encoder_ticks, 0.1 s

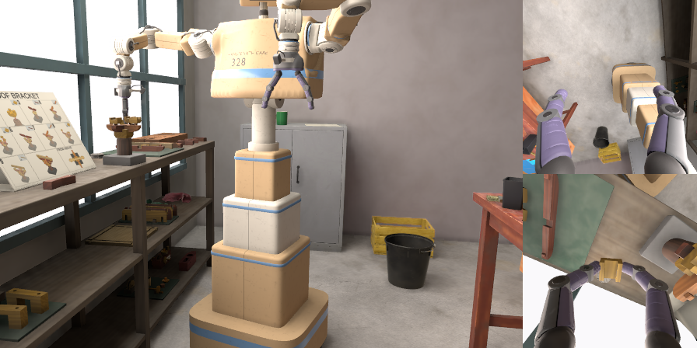R joints 42 103 -56 114 -78 1 64, 181 -572 987, -7 -5 -100, 76 64 -9, 27, tips 0 -21 145, 0 23 146. L joints 110 34 -105 96 -84 15 -119, 411 273 1066, 0 0 -100, 0 -100 0, 126, tips 0 75 146, 0 -74 147. Torso joints 593. Base. Camera 1616 779 1078, -89 -43 -17, -44 90 1
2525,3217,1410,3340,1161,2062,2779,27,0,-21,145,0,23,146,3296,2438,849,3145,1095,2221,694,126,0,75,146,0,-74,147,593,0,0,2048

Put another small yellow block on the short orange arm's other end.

2462,3180,1518,3327,1114,2063,2844,12,0,10,129,0,-22,120,3296,2438,849,3144,1095,2221,693,126,0,75,146,0,-74,147,592,0,0,2048
